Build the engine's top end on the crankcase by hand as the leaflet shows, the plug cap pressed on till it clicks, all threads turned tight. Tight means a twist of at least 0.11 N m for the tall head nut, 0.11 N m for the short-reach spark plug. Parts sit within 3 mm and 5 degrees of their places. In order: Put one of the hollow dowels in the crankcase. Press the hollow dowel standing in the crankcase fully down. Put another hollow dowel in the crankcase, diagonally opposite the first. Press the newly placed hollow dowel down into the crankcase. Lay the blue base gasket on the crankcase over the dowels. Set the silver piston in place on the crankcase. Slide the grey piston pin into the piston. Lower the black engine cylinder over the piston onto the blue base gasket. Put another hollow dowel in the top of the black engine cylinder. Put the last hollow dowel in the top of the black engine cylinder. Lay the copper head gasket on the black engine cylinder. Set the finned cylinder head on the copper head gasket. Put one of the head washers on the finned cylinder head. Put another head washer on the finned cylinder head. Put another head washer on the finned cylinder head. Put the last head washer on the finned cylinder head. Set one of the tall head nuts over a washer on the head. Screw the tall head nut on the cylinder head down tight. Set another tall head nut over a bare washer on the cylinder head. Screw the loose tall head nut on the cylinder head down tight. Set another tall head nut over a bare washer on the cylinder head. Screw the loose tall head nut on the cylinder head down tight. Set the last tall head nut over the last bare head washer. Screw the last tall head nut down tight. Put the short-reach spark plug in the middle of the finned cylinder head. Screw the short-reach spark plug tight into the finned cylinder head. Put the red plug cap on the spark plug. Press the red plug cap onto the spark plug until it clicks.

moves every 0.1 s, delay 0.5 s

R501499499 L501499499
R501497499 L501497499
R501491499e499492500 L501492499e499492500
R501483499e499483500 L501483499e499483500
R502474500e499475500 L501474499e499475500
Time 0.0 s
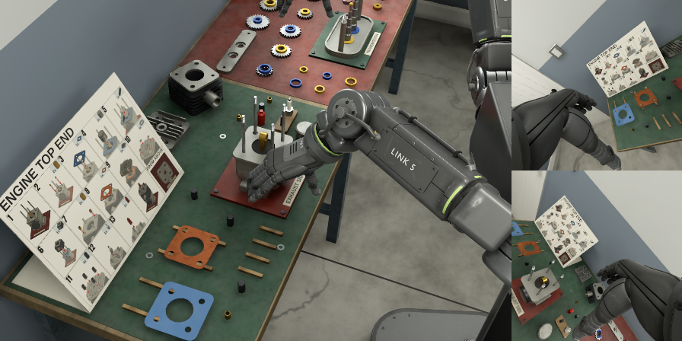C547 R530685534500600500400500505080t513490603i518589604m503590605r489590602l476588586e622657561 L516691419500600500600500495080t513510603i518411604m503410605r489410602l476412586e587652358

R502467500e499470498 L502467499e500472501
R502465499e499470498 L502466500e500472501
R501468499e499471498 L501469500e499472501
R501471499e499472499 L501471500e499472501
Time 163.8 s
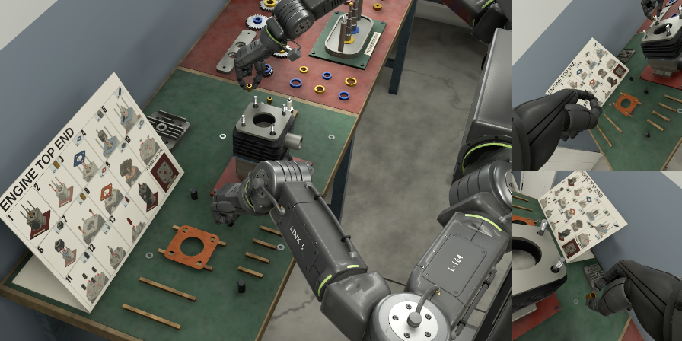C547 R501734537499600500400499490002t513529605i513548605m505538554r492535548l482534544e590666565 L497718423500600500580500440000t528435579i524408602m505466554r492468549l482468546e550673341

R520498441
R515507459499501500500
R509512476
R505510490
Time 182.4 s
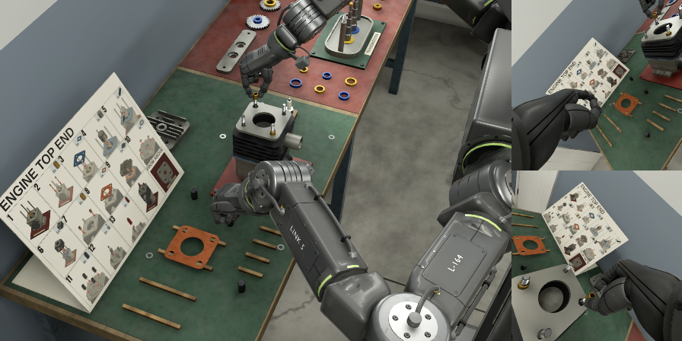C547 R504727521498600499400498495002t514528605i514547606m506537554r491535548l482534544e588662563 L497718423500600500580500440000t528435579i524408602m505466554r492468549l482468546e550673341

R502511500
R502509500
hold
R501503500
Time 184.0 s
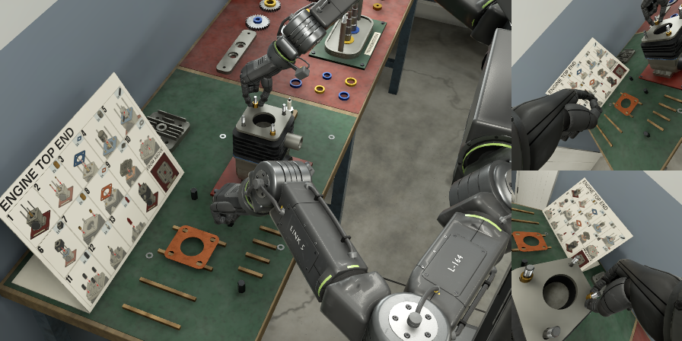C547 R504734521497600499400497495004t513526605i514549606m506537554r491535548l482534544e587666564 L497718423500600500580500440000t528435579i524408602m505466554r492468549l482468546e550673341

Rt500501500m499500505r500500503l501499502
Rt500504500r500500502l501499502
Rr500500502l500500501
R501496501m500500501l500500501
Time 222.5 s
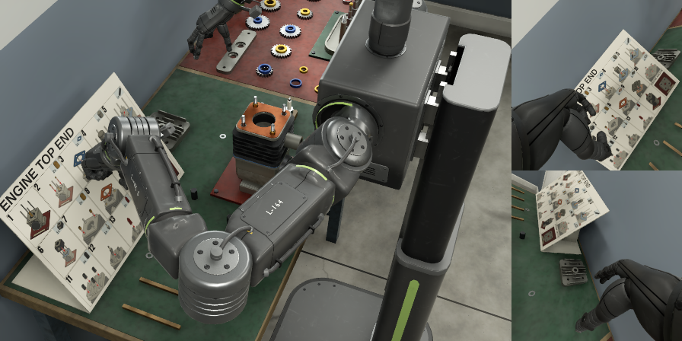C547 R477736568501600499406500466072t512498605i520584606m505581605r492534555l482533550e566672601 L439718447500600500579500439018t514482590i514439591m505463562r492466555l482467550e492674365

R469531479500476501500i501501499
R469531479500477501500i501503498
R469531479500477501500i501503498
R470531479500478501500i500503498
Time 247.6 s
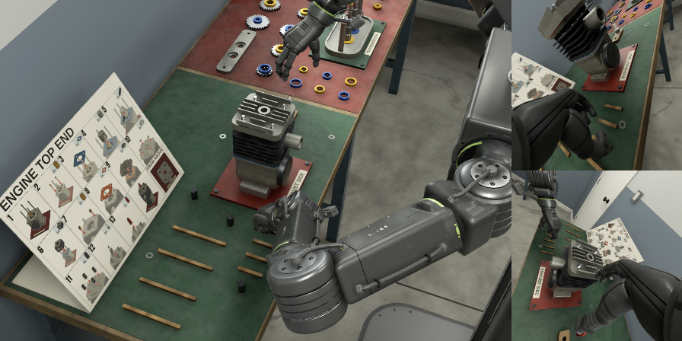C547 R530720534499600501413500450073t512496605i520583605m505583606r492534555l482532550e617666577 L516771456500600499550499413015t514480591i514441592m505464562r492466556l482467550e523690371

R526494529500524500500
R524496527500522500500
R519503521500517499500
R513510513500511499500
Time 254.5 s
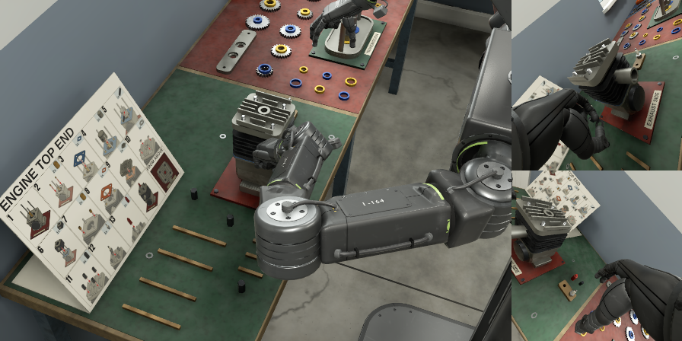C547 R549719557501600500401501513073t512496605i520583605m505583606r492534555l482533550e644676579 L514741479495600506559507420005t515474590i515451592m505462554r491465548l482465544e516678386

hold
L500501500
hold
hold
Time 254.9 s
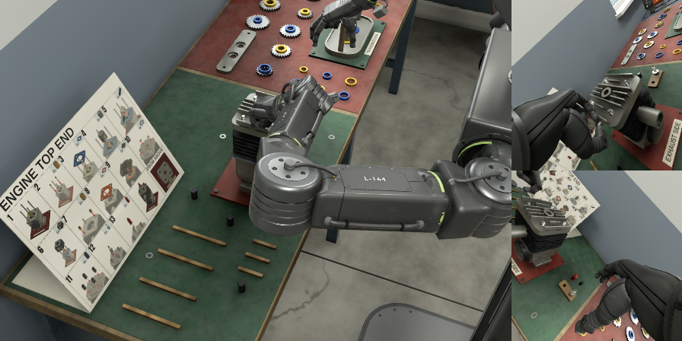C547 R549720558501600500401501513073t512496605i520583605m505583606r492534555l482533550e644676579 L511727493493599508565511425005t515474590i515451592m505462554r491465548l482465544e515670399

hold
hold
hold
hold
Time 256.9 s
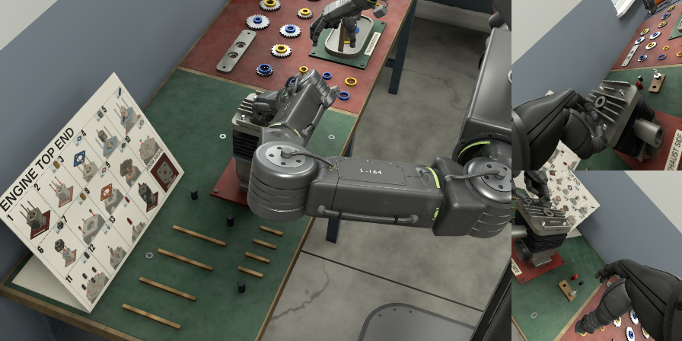C547 R549719558501600500401501513073t512496605i520583605m505583606r492534555l482533550e644676579 L512730499492599508566512426005t515474590i515451592m505462554r491465548l482465544e514672405

hold
hold
Lt501497499i501503498
Lt500499500i500501500
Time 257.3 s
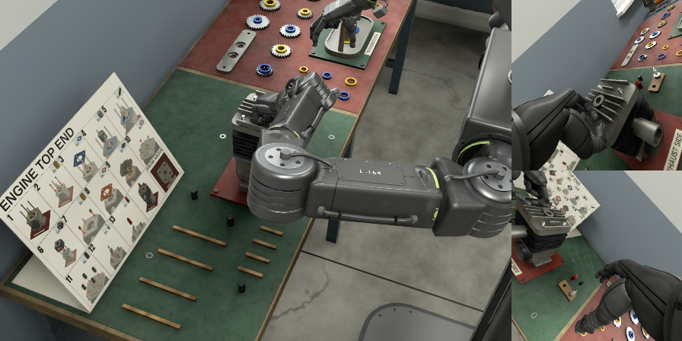C547 R549719558501600500401501513073t512496605i520583605m505583606r492534555l482533550e644676579 L513731498492599508566512426005t515474590i515451592m505462554r491465548l482465544e514673405

Lt500501500i500499500
hold
Lt500502500i500497500
Lt500503500i500496500
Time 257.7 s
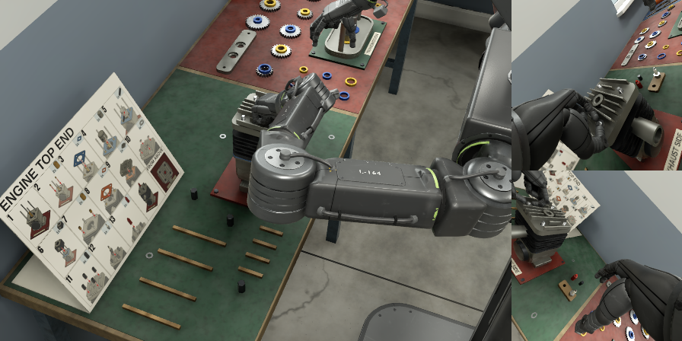C547 R549719558501600500401501513073t512496605i520583605m505583606r492534555l482533550e644676579 L512732499492599508566512426005t515474590i515451592m505462554r491465548l482465544e514673405

Lt499503500i499495500
Lt500501500
Li499497500
hold
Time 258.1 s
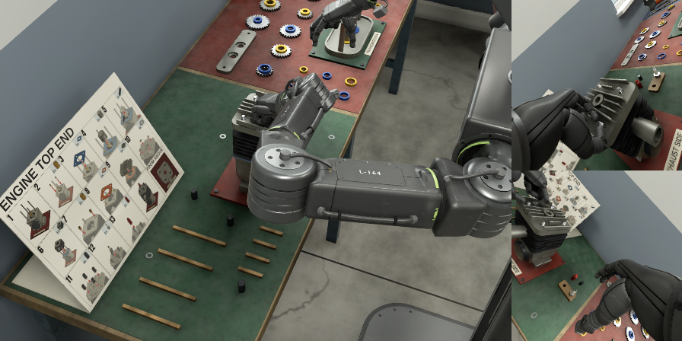C547 R549719558501600500401501513073t512496605i520583605m505583606r492534555l482533550e644676579 L512732499492599508566512426006t515475590i516451591m505462554r491465548l482465544e514673405

hold
L501491498t499503500i499494500m500501503r500500502l500500501
L498483497i499496500m500500505l500500503
L489479490m500500505r500501505l500502504
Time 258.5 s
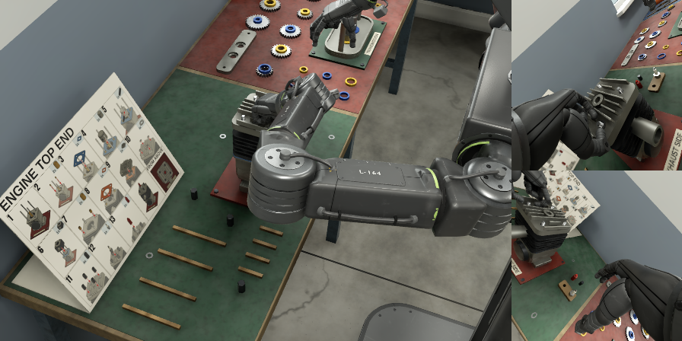C547 R549720558501600500401501513073t512496605i520583605m505583606r492534555l482533550e644676579 L512732499492599508566512426011t515478590i515446591m505462554r491465548l482465544e514673405

L477482482500501499500m500500505l500501503e503487478
L465493474499501499500r500501504
L456505468499502498500r500500502l500500501
L452519466498501498500m500500501l500500501
L452531466498501498500r500500501
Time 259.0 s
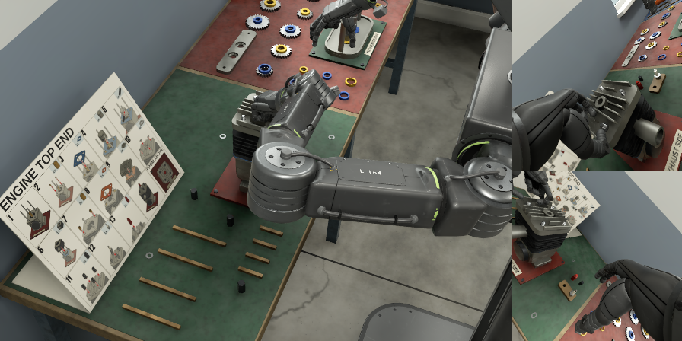C547 R549720558501600500401501513073t512496605i520583605m505583606r492534555l482533550e644676579 L512729498492599508566512426015t514480590i514441591m505463558r491465550l482465546e514672405

L454538467498501499500m500500501l501500501e502516479
L455541467498501499500
L456542467
L456542467499501499500l500501501
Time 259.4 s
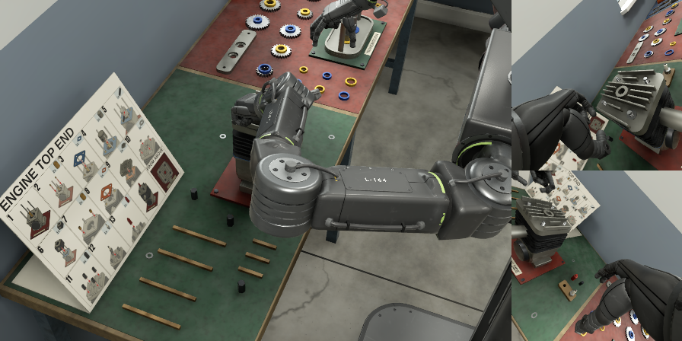C547 R549719558501600500401501513073t512496605i520583605m505583606r492534555l482533550e644676579 L501727490493600507565510425016t514480590i514441591m505463561r491466555l482466548e515670396

L455542467498501499500
L455541468498502499500
L455541468
L455541468499501499500
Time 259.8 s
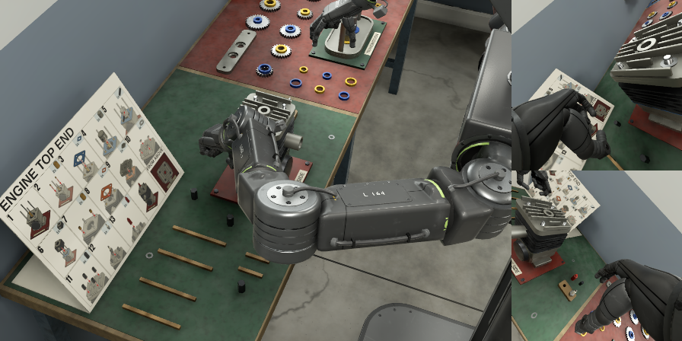C547 R549719558501600500401501513073t512496605i520583605m505583606r492534555l482533550e644676579 L485740480496600505564507424015t514480590i514441591m505463562r491466556l482467549e516675389

L455541468498501499500
L455541468
L458540471498501500500
L462539473499501500500
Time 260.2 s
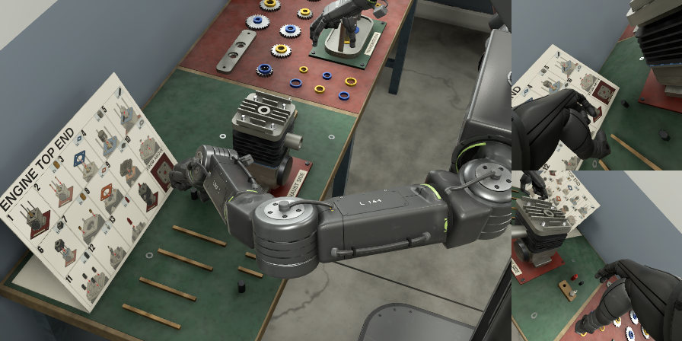C547 R549719557501600500401501513073t512496605i520583605m505583606r492534555l482533550e644676579 L471754469498600503563504422015t514480590i514441591m505463562r491466556l482467550e516681387

L474535480
L486529487500501500500
L496519494
hold
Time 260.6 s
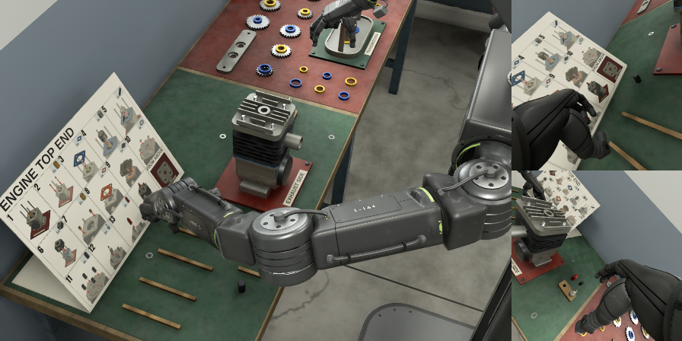C547 R549719557501600500401501513073t512496605i520583605m505583606r492534555l482533550e644676578 L456767459500600501562501421015t514480590i514441591m505463562r491466556l482467550e516691390

hold
hold
hold
hold
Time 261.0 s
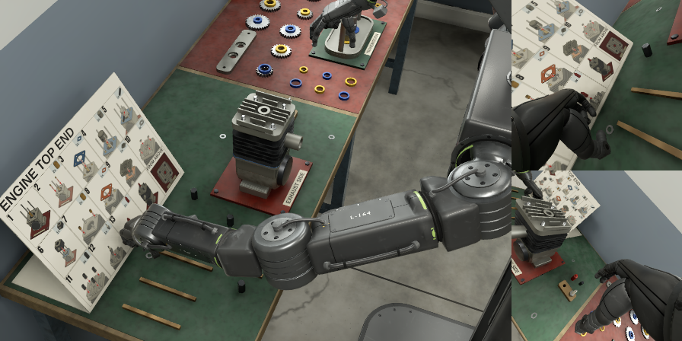C547 R549719557501600500401501513073t512496605i520583605m505583606r492534555l482533550e644676578 L447778453500600500561500421015t514480590i514441591m505463562r491466556l482467550e518704397

hold
hold
hold
hold
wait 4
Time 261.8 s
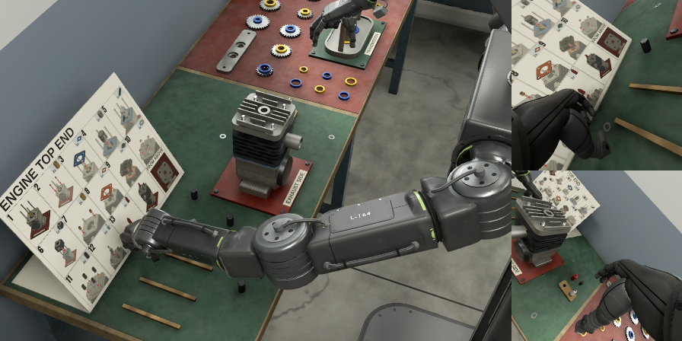C547 R549719557501600500401501513073t512496605i520583605m505583606r492534555l482533550e644676578 L447780453500600500561500421015t514480590i514441591m505463562r491466556l482467550e518706399

hold
L502505500500499500500
L501512500
L501516500
L501517500
L502512499499500500500
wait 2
L501500499500500500500
hold
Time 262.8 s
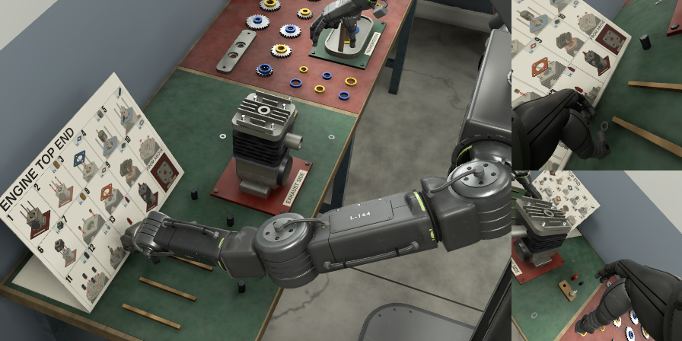C547 R549719557501600500401501513073t512496605i520583605m505583606r492534555l482533550e644676578 L447783453500600500561500421015t514480590i514441591m505463562r491466556l482467550e519708401

hold
hold
hold
Lt501495500i501504501
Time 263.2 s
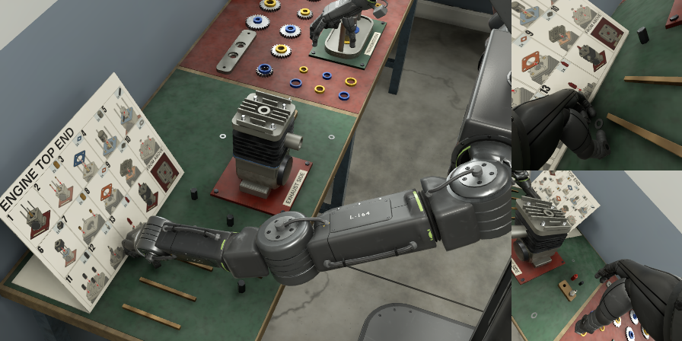C547 R549719558501600500401501513073t512496605i520583605m505583606r492534555l482533550e644676578 L447786453500600500561500421015t514480590i514441591m505463562r491466556l482467550e520710403

hold
Li501505500
L502499499t500498500i500505500
Li500505500
Lt500498500i500505500
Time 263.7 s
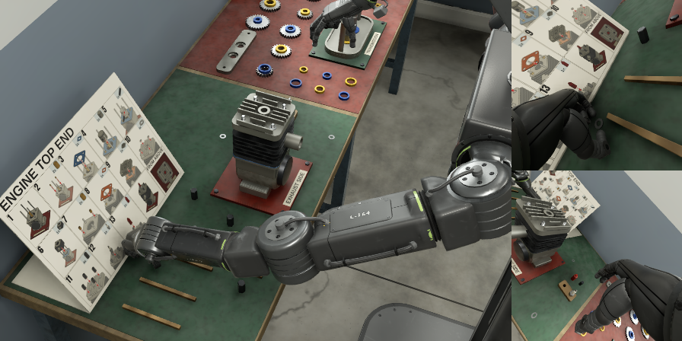C547 R549719558501600500401501513073t512496605i520583605m505583606r492534555l482533550e644676578 L447786453500600500561500421015t514480590i514441591m505463562r491466556l482467550e520711404

Lt500498500i501505500
Lt500497500i501505500
Lt500501500i500501500
Lt500498498i500502498m500500499r500500499l500500499
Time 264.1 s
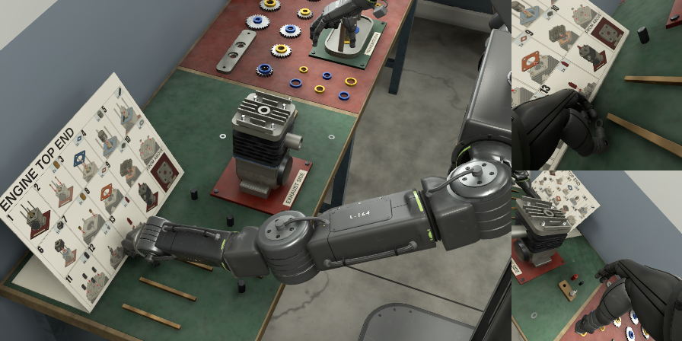C547 R549719558501600500401501513073t512496605i520583605m505583606r492534555l482533550e644676578 L447786453500600500561500421008t515475591i515446592m505463562r491466556l482467550e520711404

Lt501496497i501504497m500500497r500500497l501500498
L501500499
Lt501495498i501505498m500500497l501499498
L502500500m500500497r500500498l501500498
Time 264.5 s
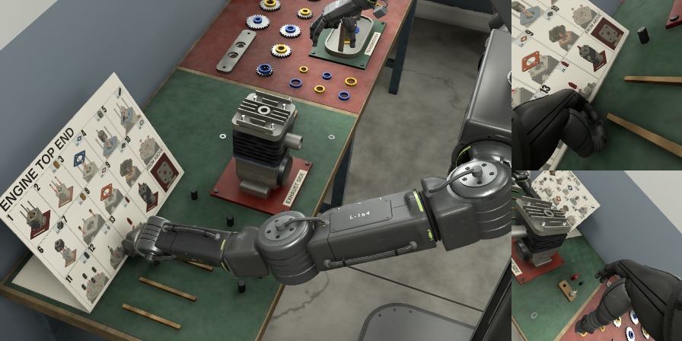C547 R549719558501600500401501513073t512496605i520583605m505583606r492534555l482533550e644676578 L447786453500600500561500421004t514474591i515451592m505463562r491466556l482467550e520711404

Lr500500498l500500498
Lm500500497r500500498l500500498
hold
Lm500500498r500499498l500499498
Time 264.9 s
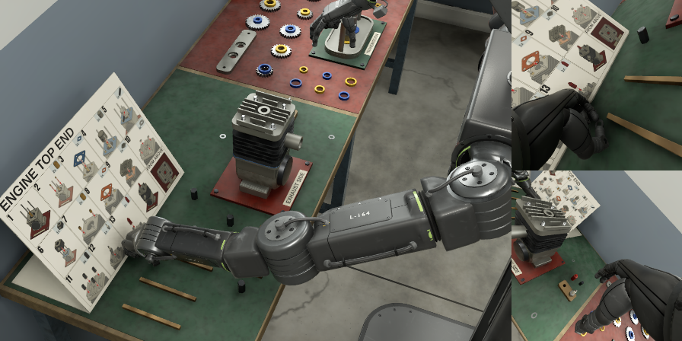C547 R549719557501600500401501513073t512496605i520583605m505583606r492534555l482533550e644676578 L447786453500600500561500421004t515474590i516451591m505463560r491466553l482467548e520711404

hold
hold
L502490500
L503480502m500499499r500499499l500499500
L509469508500499500500
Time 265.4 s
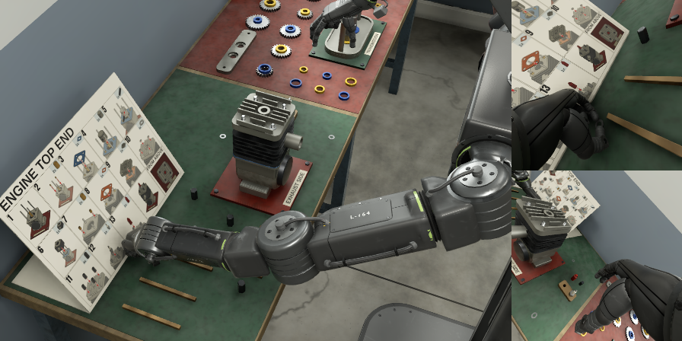C547 R549719557501600500401501513073t512496605i520583605m505583606r492534555l482533550e644676579 L447786453500600500562500421004t515474590i516451592m505463555r492466550l482467545e520711404

L517463515499498499500
L526457523499497499500
L532453528499497498500e490453489
L535451531499496498500e493452493
L537451533498496498500e494456501
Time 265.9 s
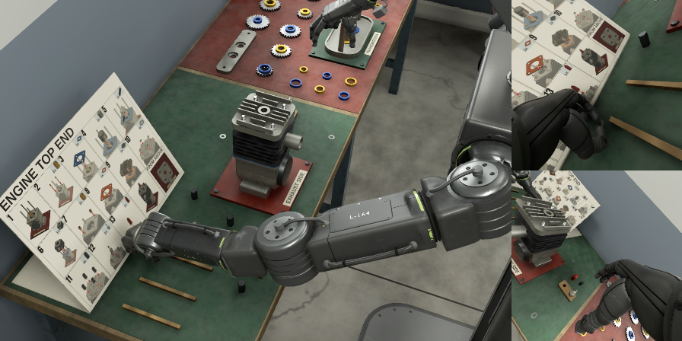C547 R549720558501600500401501513073t512496605i520583605m505583606r492534555l482533550e644676579 L447783454500600500562500421005t515474590i516451592m505462554r492465549l482466544e519709402

L538453535498496498500e496462506
L539455537498496498500e498466510
L540457539499496498500e498468517
L541458540499496498500e499471520
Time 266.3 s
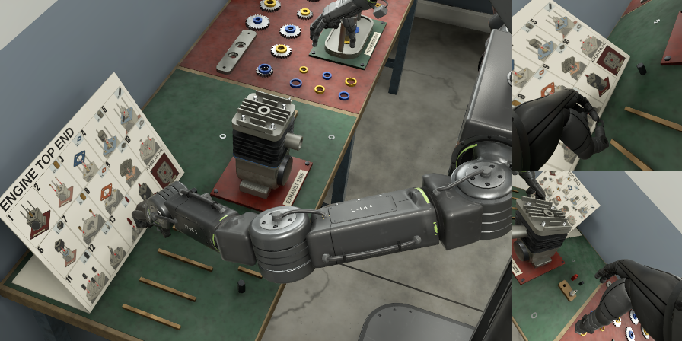C547 R549719557501600500401501513073t512496605i520583605m505583606r492534555l482533550e644676579 L455769461501600498564498423005t515474590i516451592m505462554r492465549l482465544e516696395

L541459540499496498500
L541459540498496498500
L541460540498496498500
L541460540498497498500
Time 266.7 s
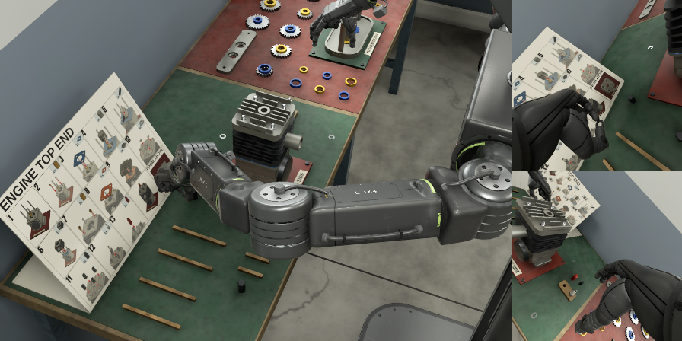C547 R549719558501600500401501513073t512496605i520583605m505583606r492534555l482533550e644676579 L466754473503600496567496426005t515474590i516451592m505462554r492465549l482465544e515683395

L540461538499497498500e506475532
L537466535499497498500
L528480526
L519496517499498499500
